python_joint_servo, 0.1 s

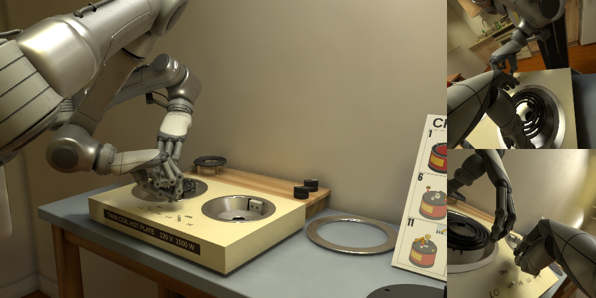R joints 120 6 -114 116 -106 104 -14, 472 -41 95, 44 -30 -85, 70 -47 53, 0, tips 17 41 131, 26 54 136, 6 51 133, -11 46 62. L joints 65 39 -46 98 114 -99 -60, 544 81 106, -9 7 -99, 72 69 -2, 104, tips 7 22 127, 25 -125 128, 6 -125 128, -11 -126 123. Torso joints 636. Base. Camera -81 -773 412, 67 70 -23, 72 -70 -2
right.servo_j([2.086, 0.102, -1.995, 2.027, -1.855, 1.811, -0.240])
right.gripper.move(0.000)
right.move_thumb(0.017, 0.041, 0.131)
right.move_index(0.026, 0.054, 0.136)
right.move_middle(0.006, 0.051, 0.133)
right.move_ring(-0.011, 0.046, 0.062)
left.servo_j([1.136, 0.673, -0.803, 1.706, 1.997, -1.731, -1.048])
left.gripper.move(0.104)
left.move_thumb(0.007, 0.022, 0.127)
left.move_index(0.025, -0.125, 0.128)
left.move_middle(0.006, -0.125, 0.128)
left.move_ring(-0.011, -0.126, 0.123)
torso.move(0.636)
base.move(0.000, 0.000, 0.000)

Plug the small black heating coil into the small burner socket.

right.servo_j([2.098, 0.112, -1.987, 2.029, -1.848, 1.811, -0.251])
right.move_thumb(0.017, 0.040, 0.131)
right.move_index(0.025, 0.051, 0.134)
right.move_ring(-0.011, 0.045, 0.064)
left.servo_j([1.151, 0.701, -0.775, 1.684, 1.997, -1.692, -0.964])
left.move_thumb(0.008, 0.017, 0.129)
left.move_index(0.025, -0.118, 0.132)
left.move_middle(0.006, -0.119, 0.132)
left.move_ring(-0.011, -0.120, 0.128)
